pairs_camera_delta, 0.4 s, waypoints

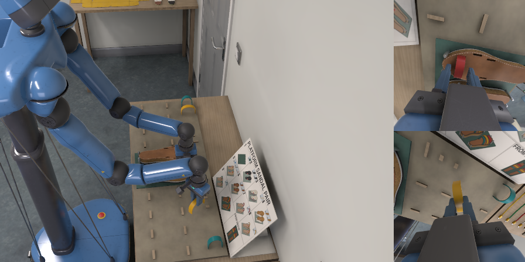R 0 290 1686, -3 71 70, 72 50 -48, 19. L -53 159 1879, -3 71 71, -99 8 -13, 40. Base. Camera 1526, 4 -71 -70

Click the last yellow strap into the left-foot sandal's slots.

R: position x=-51 y=-71 z=+61 rotation rx=+1.5 ry=-27.5 rz=-26.3 grip=-19 | L: position x=+3 y=-73 z=+19 rotation rx=+0.5 ry=-9.4 rz=-9.5 | base forward=+0 left=+0 turn_left=+0.0
